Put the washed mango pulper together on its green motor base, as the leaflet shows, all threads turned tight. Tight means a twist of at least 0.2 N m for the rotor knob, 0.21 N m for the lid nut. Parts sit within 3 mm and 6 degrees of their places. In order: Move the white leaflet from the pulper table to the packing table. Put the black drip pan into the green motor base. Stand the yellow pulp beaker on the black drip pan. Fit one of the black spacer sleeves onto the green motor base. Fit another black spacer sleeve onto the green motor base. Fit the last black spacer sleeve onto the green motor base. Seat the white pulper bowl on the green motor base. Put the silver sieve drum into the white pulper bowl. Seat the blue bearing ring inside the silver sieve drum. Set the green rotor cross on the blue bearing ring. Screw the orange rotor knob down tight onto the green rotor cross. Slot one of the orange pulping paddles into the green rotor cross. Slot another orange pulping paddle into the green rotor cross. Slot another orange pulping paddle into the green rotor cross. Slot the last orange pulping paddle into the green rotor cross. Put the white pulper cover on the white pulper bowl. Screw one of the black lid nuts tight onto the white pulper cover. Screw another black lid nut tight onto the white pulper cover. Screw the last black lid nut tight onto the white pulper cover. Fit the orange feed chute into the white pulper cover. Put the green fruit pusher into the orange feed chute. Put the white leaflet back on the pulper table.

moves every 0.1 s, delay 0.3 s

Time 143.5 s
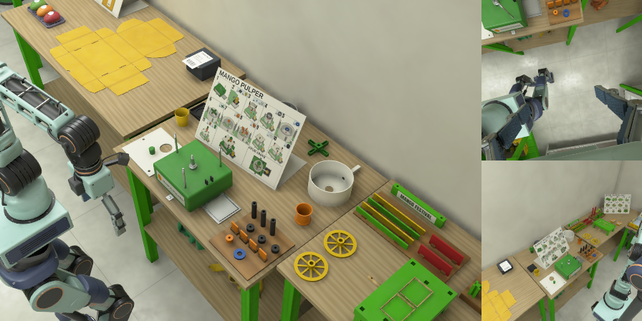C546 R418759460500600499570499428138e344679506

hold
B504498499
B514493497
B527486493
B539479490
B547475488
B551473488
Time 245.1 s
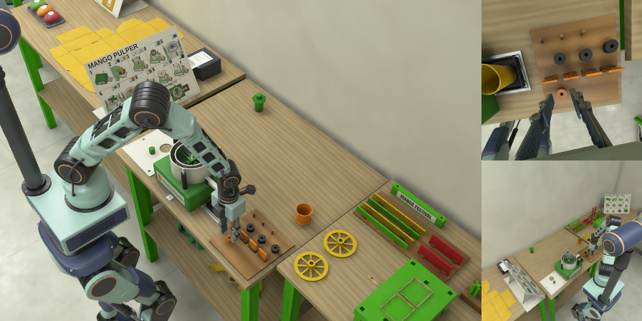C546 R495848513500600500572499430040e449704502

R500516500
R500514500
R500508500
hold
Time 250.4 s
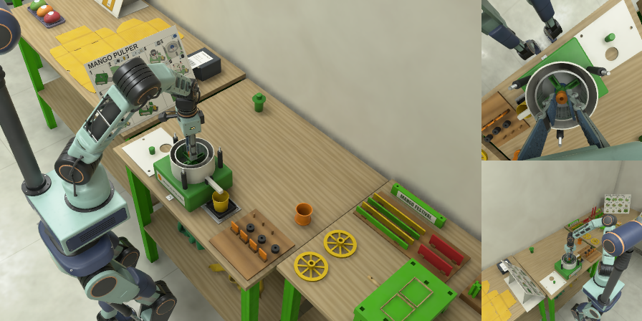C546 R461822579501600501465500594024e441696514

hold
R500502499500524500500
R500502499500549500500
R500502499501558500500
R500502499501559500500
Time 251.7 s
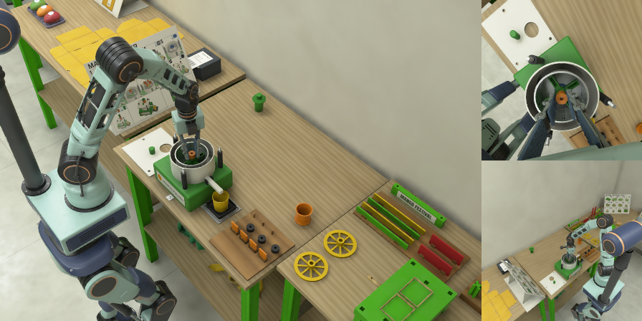C546 R461822580501600501596499526024e429689527

R501502499501559500500
R501502499501560500500
R501502499500560500500
R501502499501559500500
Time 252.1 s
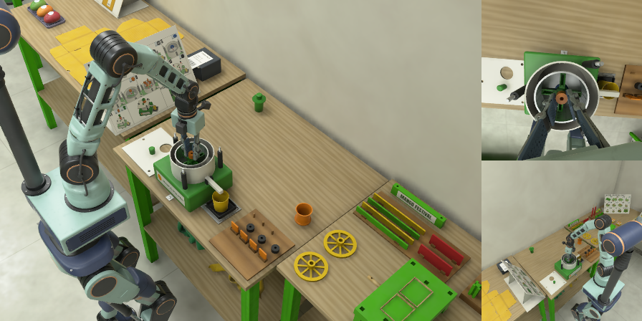C546 R461822580501600501581499442024e424687532

R501502499501560500500
R501502499501560500500e496500506
R501502499501559500500
R501502499501560500500
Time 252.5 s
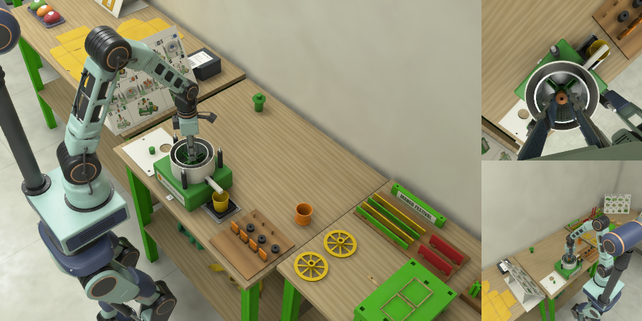C546 R461822580501600500507500400024e420687537

R501502499501559500500
R501502499501560500500
R501502499501560499500
R501502499500560499500
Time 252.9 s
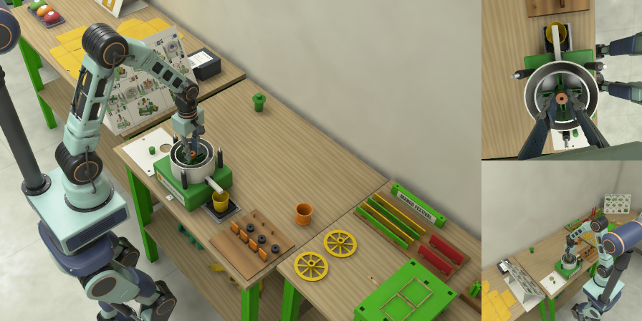C546 R461822580501600500427501431024e418687540

R501502499500560500500
R501502499500555500500
R501502499500536499500
R501502499500515499510
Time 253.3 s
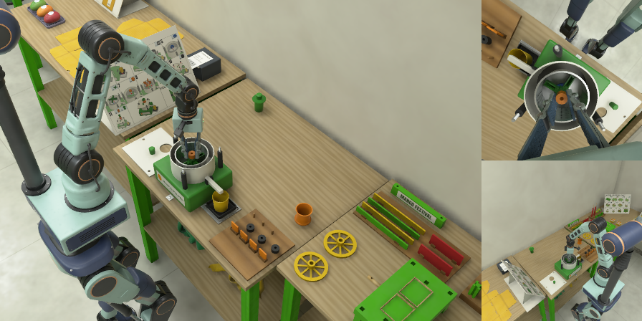C546 R461822580501600501401501513024e414687544

R501502499500504500509
hold
hold
R500499500500496499500
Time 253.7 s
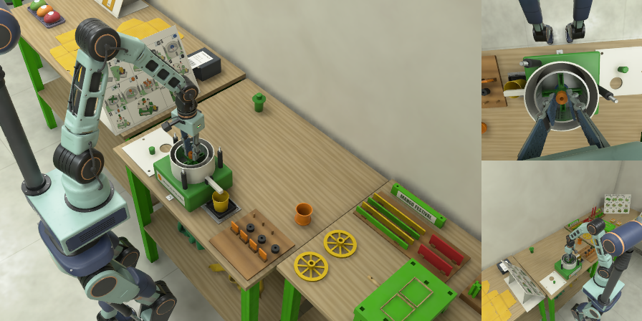C546 R461823579501600501422501562028e412687546

R500500500500475500500
R500500500500453500500
R500500500500444500500e509500488
R500500500500441500500
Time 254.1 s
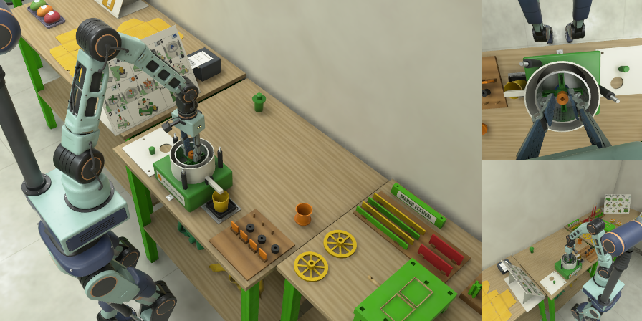C546 R461823579501600501421501561033e412687546

R500500500499441500500
R500500500499441500500
R500500500500442500500
R500500500500441500500
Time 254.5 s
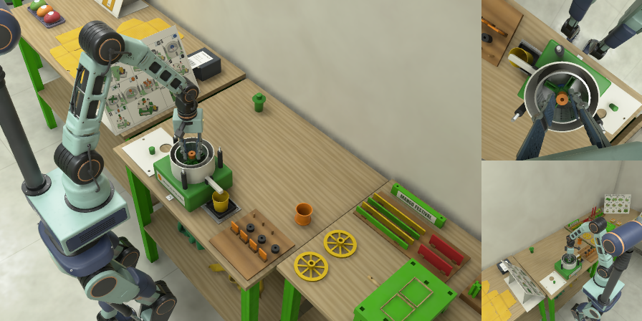C546 R461823579501600501401501488033e415687542

R500500500500442500500
R499500500500442500500
R500500500500441500500
R500500500499442500500
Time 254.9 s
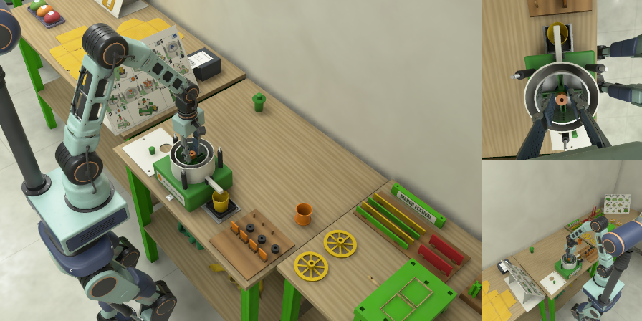C546 R461823579501600501446501416033e418687539

R500500500499442500500e510502489
R500500500500441500500
R500500500500441500500
R500500500500442500500
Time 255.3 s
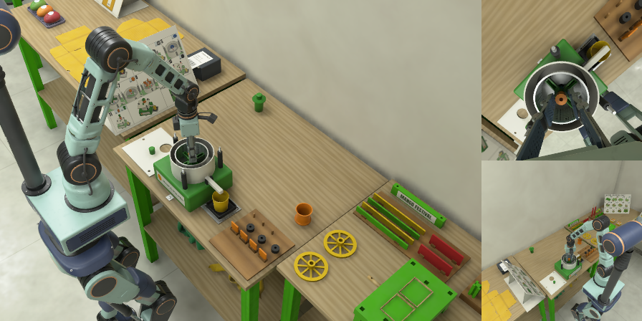C546 R461823579501600501530500405033e421687536

R500500500499441500500
R500500500499442500500
R500500500500441500500
R500500500500442500500e513504485
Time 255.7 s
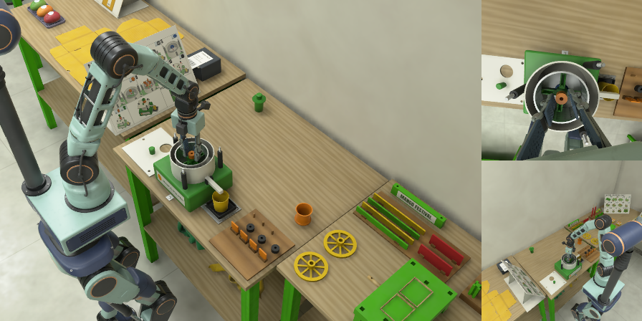C546 R461823579501600501593499464033e425688531

R500500500500442500500
R500500500500442500500
R500500500500441500500
R500500500500441499500
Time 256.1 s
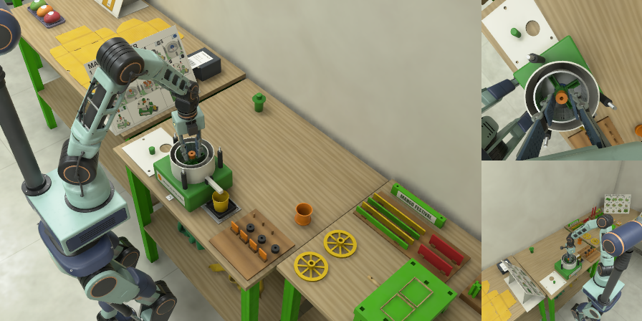C546 R461823579501600500587499549033e430690526

R500500500500441499500
R500500500499445500500e518512482
R500500500500465500500
R500501500500486500467
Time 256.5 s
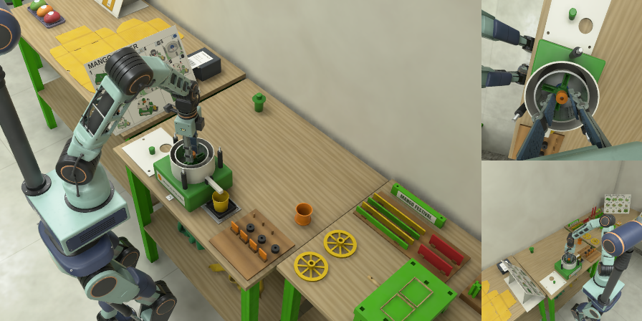C546 R461822579502600501518499598033e436692519

hold
hold
hold
hold
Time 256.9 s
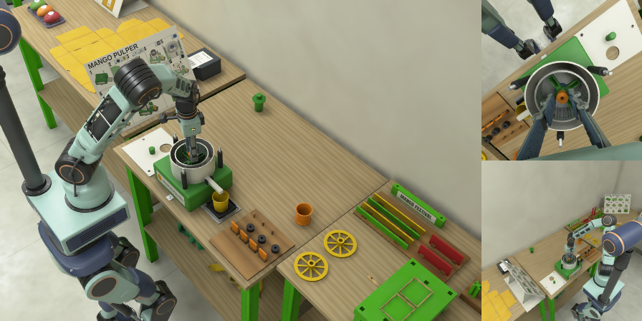C546 R461822579502600501464500593033e441696514

hold
hold
hold
R501500499500525500500
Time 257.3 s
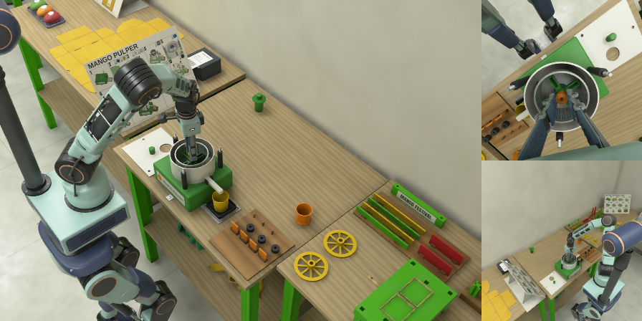C546 R461823580502600501464500593024e441696514

R501500499500549500500
R501500499500559500500
R501500499501560500500
R501500499501560500500
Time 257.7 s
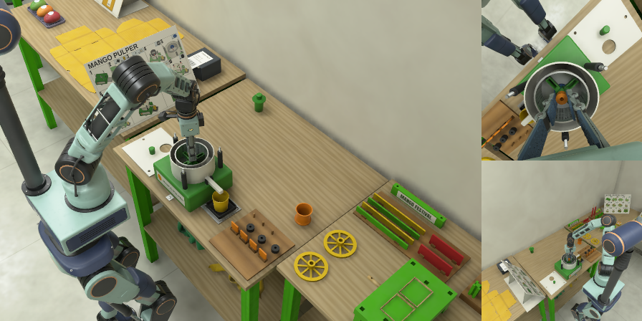C546 R461823580501600501488499599024e440695516

R501500499501559500500
R501500499500560500500
R501500499500559500500
R501500499500559500500
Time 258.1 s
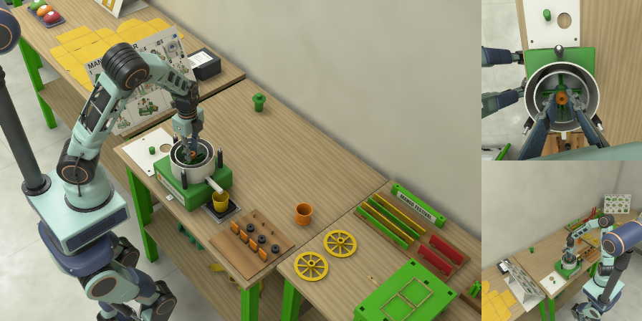C546 R461823580501600501569499572024e433691523

R501500499500560500500
R501500499500561500500
R501500499501560500500e492497508
R501500499501559500500
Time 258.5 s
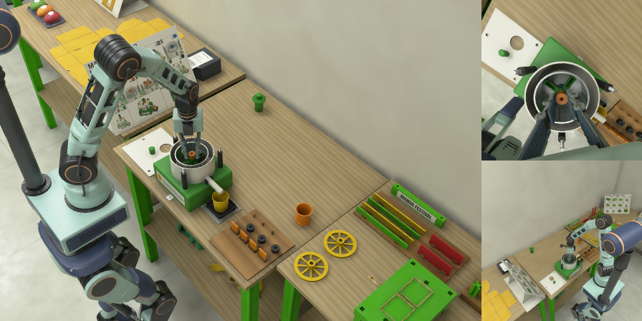C546 R461823580501600501600499493024e427689529

R501500499500560500500
R501500499500560500500
R501500499501560500500
R501500499501559500500
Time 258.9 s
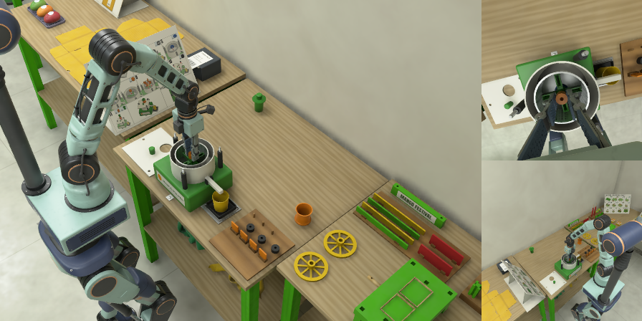C546 R461823580501600501558500419024e423687533

R501500499501559500500
R501500499501560500500
R501500499501560500500e494499505
R501500499501559499500
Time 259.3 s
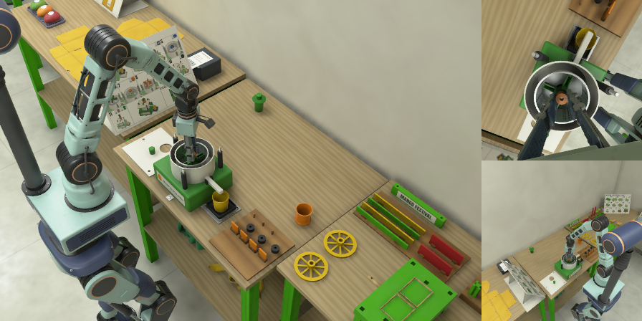C546 R461823580501600500474501403024e420687538

R501500499501560499500
R501500499501560499500
R501500499501559499500
R501500499500559499500
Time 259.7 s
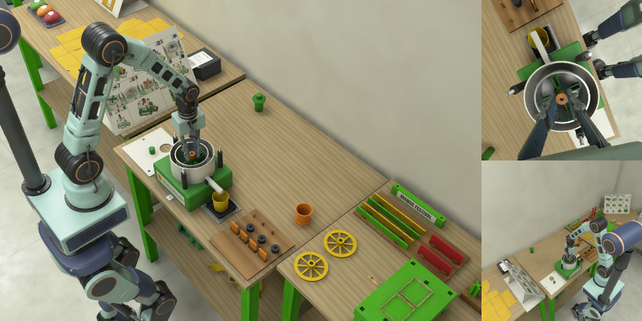C546 R461823580501600501409501459024e417687541

R501500499500556500500
R501500499500536499500
R501500499500515499510
R501500499500504500509
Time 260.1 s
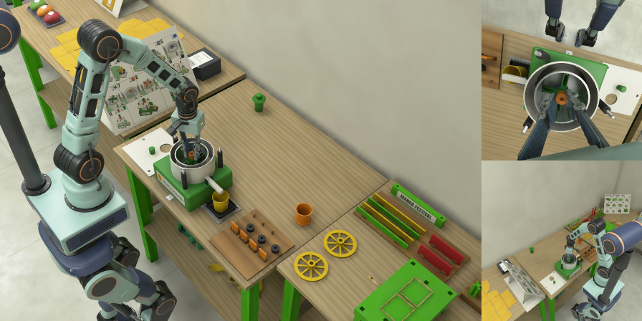C546 R461823580501600501410500544024e414687545

hold
hold
R500500501500495499500
R500500500500475499500
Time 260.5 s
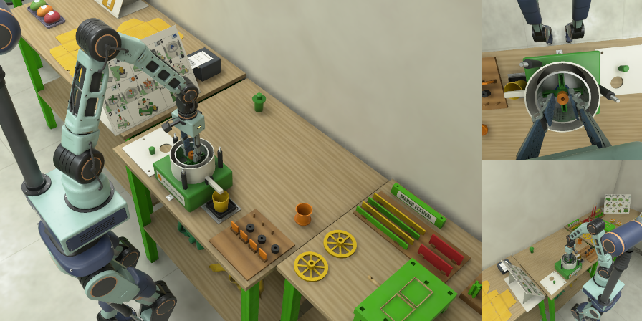C546 R461823579501600501423500563033e412687546

R500500500500454500500
R500500500499444500500e509500489
R500500500499441500500
R500500500500441500500
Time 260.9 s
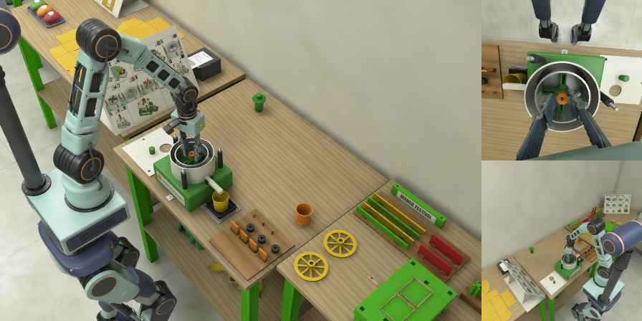C546 R461823579502600501409501542033e413687546

R500500500500441500500
R500500500500441500500
R500500500499442500500
R500500500499442500500
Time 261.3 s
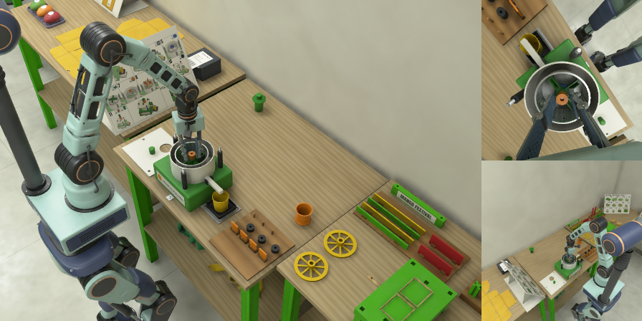C546 R461823579501600501410502457033e416687541

R500500500500442500500
R500500500500441500500
R500500500500441500500
R500500500499441500500e510501489
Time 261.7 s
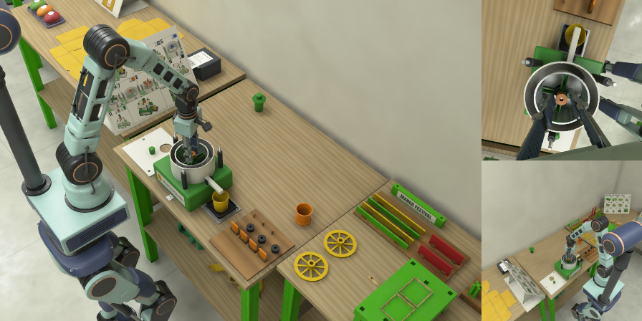C546 R461823579501600501476501403033e419687538

R500500500499441500500
R500500500500441500500
R500500500500442500500
R500500500500442500500
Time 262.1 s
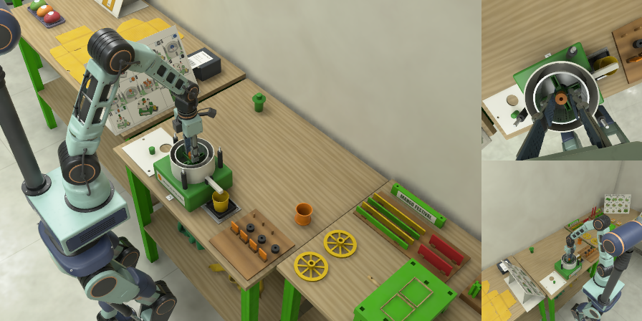C546 R461823579501600500560500420033e422687534

R500500500499441500500
R500500500499441500500
R500500500500442500500e513505486
R500500500500442500500
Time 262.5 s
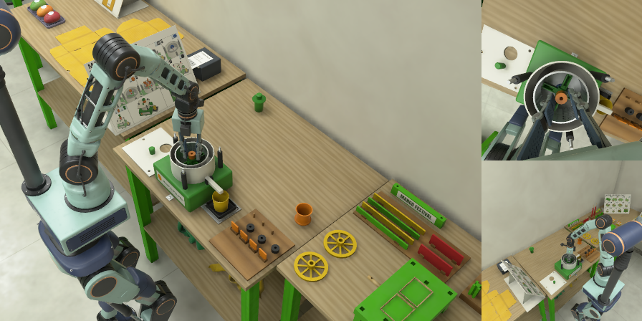C546 R461823579501600501600499496033e426688530

R500501500500442500500
R500500500500441500500
R500500500500442500500
R500500500500442499500e517511482
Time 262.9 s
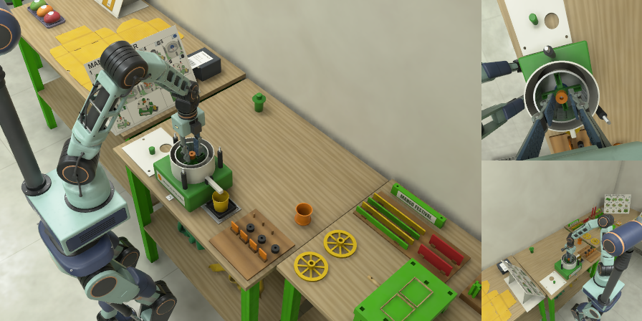C546 R461823579501600501566499575033e432690524

R500500500500445499500
R500500500500465500500
R499501500500487500467
R499501500500497500500
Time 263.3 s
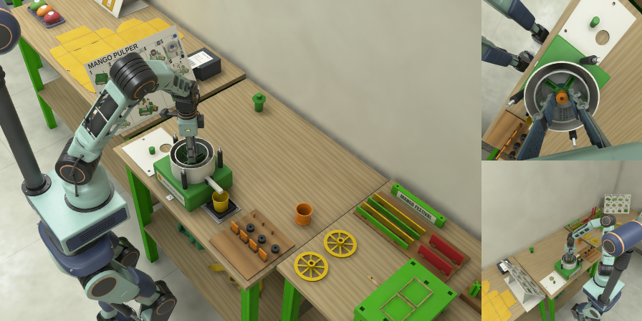C546 R461823579502600501485499599033e438694517

hold
hold
hold
hold
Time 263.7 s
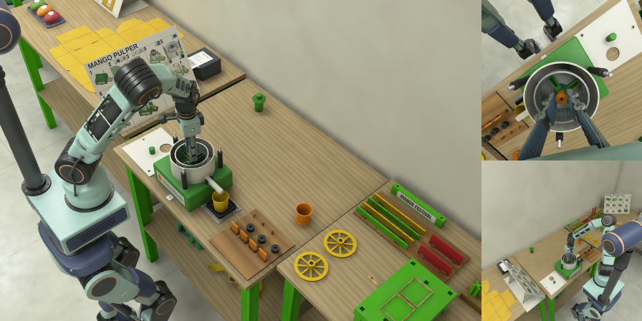C546 R461823580502600501464499593025e441696514

hold
hold
R500500499500525500500
R500500499500549501500
R500500499500558501500
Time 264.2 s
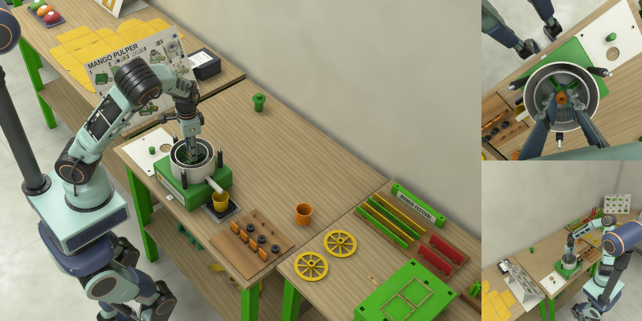C546 R461823580502600501464499593024e441696514

R500500499500559500500
R500500499500560500500
R500500499500560500500
R501500499500560500500
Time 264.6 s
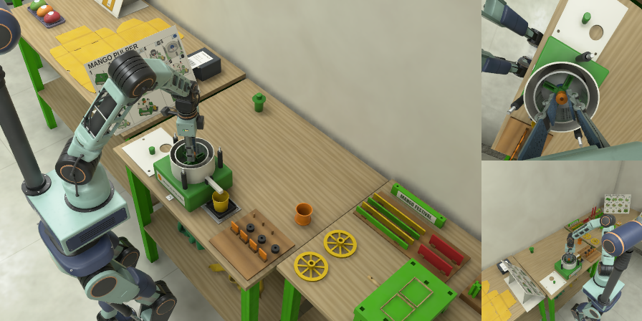C546 R461823580501600501520499598024e436693519

R501500499501560500500
R501500499501560500500
R501500499500559500500
R501500499500559500500e492498509
